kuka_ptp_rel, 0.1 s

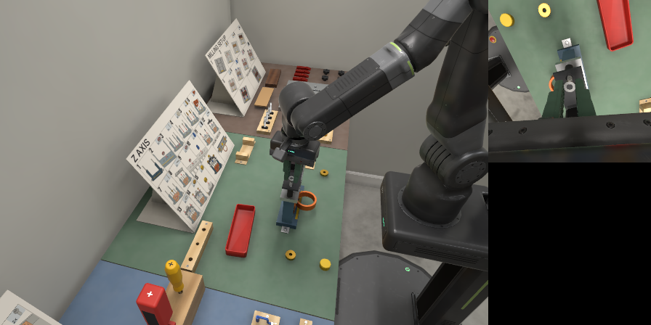R joints -26 24 101 -2 55 -53, 443 107 204, 0 -3 -100, 98 -18 0, 15. Torso joints 481. Base. Camera 388 728 811, 21 -71 -67, -96 -27 -2

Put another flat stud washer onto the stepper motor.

PTP_REL {A1 0.00, A2 0.41, A3 0.28, A4 -0.01, A5 -0.70, A6 0.03}
GRIP(0.0)
